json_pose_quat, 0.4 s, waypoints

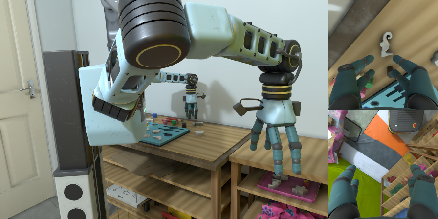R 413 -292 213, 0 0 -100, 0 100 0, 112, tips 19 -66 131, 19 66 131, -19 66 131, -19 -66 131. L 364 652 73, 0 -1 -100, 11 -99 1, 39, tips 19 28 131, 19 -27 131, -19 -27 131, -19 27 131. Base. Camera 153 -816 452, 3 97 -22, 100 -4 -4
{"right": {"position": [0.413, -0.292, 0.213], "rotation": [0.000, 0.000, 1.000, -0.001], "gripper": 0.112, "thumb": [0.019, -0.066, 0.131], "index": [0.019, 0.066, 0.131], "middle": [-0.019, 0.066, 0.131], "ring": [-0.019, -0.066, 0.131]}, "left": {"position": [0.364, 0.652, 0.073], "rotation": [0.004, 0.998, 0.057, -0.002], "gripper": 0.039, "thumb": [0.019, 0.028, 0.131], "index": [0.019, -0.027, 0.131], "middle": [-0.019, -0.027, 0.131], "ring": [-0.019, 0.027, 0.131]}, "base": [0.000, 0.000, 0.000]}

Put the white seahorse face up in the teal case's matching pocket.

{"right": {"position": [0.412, -0.292, 0.213], "rotation": [-0.001, 0.000, 1.000, 0.000]}, "left": {"position": [0.402, 0.644, 0.063], "rotation": [-0.001, 0.998, 0.063, 0.001], "thumb": [0.019, 0.027, 0.131], "middle": [-0.019, -0.028, 0.131]}}
